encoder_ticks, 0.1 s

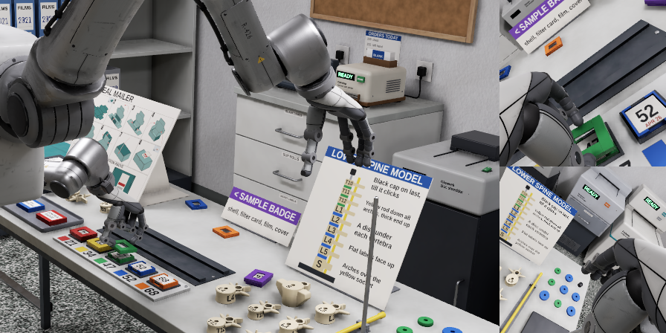R joints 4 139 -22 138 71 -19 68, 487 -427 401, 0 0 -100, 100 0 0, 104, tips 9 -10 133, 25 112 135, 7 113 135, -11 113 131. L joints 16 46 -56 128 9 -83 72, 462 188 46, -12 -3 -99, -99 -3 12, 24, tips 15 -21 122, 18 -75 124, 7 -48 68, -11 -46 60. Torso joints 811. Base. Camera -470 -1332 782, 62 73 -29, 77 -64 5
2098,3630,1792,3615,2858,1831,2820,104,9,-10,133,25,112,135,7,113,135,-11,113,131,2231,2567,1405,3510,2152,1102,2870,24,15,-21,122,18,-75,124,7,-48,68,-11,-46,60,811,0,0,2048

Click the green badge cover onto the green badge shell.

2098,3630,1793,3615,2858,1831,2820,104,9,-10,133,25,112,135,7,113,135,-11,113,131,2224,2557,1402,3495,2138,1104,2878,9,16,-34,120,19,-63,119,7,-48,68,-11,-46,61,811,0,0,2048
